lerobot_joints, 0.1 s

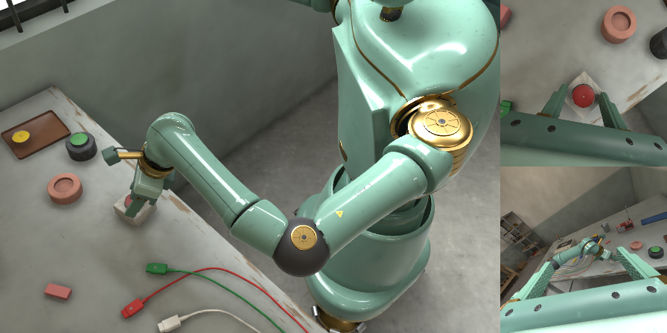R joints 93 37 -19 134 -127 94 24, 452 -87 387, 54 81 -24, 74 -59 -32, 110. L joints 97 32 -76 91 -147 97 18, 671 143 46, 43 -7 -90, -18 -98 0, 54. Torso joints 166. Camera 577 733 846, -15 -62 -77, -98 18 5
{"right_j1.pos": 93.0, "right_j2.pos": 37.4, "right_j3.pos": -19.4, "right_j4.pos": 134.0, "right_j5.pos": -126.9, "right_j6.pos": 94.4, "right_j7.pos": 23.6, "right_grip.pos": 100, "left_j1.pos": 96.7, "left_j2.pos": 32.1, "left_j3.pos": -76.2, "left_j4.pos": 91.2, "left_j5.pos": -147.3, "left_j6.pos": 96.7, "left_j7.pos": 17.8, "left_grip.pos": 49, "t1.pos": 165.7}

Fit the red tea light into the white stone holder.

{"right_j1.pos": 92.9, "right_j2.pos": 37.4, "right_j3.pos": -19.4, "right_j4.pos": 134.0, "right_j5.pos": -126.9, "right_j6.pos": 94.4, "right_j7.pos": 23.6, "right_grip.pos": 100, "left_j1.pos": 97.0, "left_j2.pos": 32.0, "left_j3.pos": -76.1, "left_j4.pos": 91.2, "left_j5.pos": -147.2, "left_j6.pos": 97.0, "left_j7.pos": 17.8, "left_grip.pos": 50, "t1.pos": 165.8}
